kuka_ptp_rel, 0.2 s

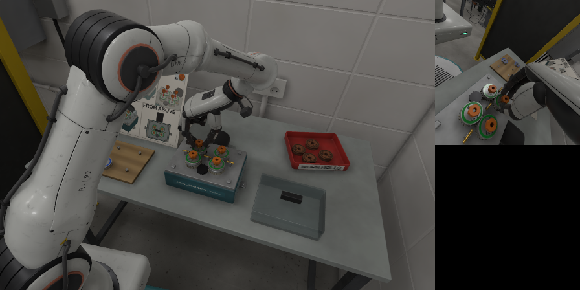R joints 30 30 88 -1 106 -166, 542 -149 125, -1 7 -100, -6 100 7, 21, tips 21 42 177, 34 84 178, 9 85 178, -14 57 94, -30 56 84. Torso joints 483. Base. Camera -70 -295 699, 72 10 -68, 18 -98 4

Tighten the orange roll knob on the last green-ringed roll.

GRIP(4.4)
SET_thumb({thumb_x 0.0, thumb_y 3.1, thumb_z 0.0})
SET_index({index_x 0.1, index_y -2.0, index_z 0.1})
SET_middle({middle_x -0.4, middle_y -1.0, middle_z 0.0})
SET_ring({ring_x 0.0, ring_y 0.0, ring_z -2.0})
SET_little({little_x 0.2, little_y 0.0, little_z -3.6})
